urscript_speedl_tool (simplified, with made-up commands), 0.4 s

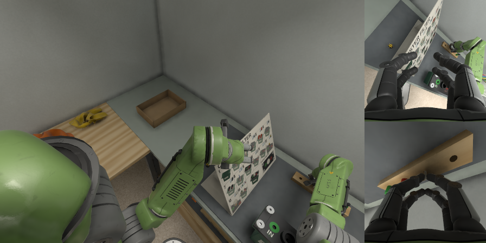R 659 775 296, 40 91 9, -23 0 97, 1, tips 19 -7 147, 18 10 147, -18 5 146, -18 -7 146. L 183 480 285, 53 77 36, 85 -43 -31, 32, tips 19 24 147, 18 -24 147, -18 -24 147, -18 24 147. Base. Camera 1635, 0 74 67, 100 0 0

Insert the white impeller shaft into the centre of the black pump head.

right: speedl(in_tool([-0.017, 0.002, -0.053, 0.00, 0.00, 0.00]), a=5)
right: rq_move(255)
right: set_thumb([0.000, 0.000, 0.000])
right: set_index([0.000, 0.000, 0.000])
right: set_middle([0.000, 0.000, 0.000])
right: set_ring([0.000, 0.000, 0.000])
left: speedl(in_tool([0.000, 0.000, 0.000, 0.00, 0.00, 0.00]), a=5)
left: rq_move(190)
left: set_thumb([0.000, 0.000, 0.000])
left: set_index([0.000, 0.000, 0.000])
left: set_middle([0.000, 0.000, 0.000])
left: set_ring([0.000, 0.000, 0.000])
set_base([0.000, 0.000, 0.000])
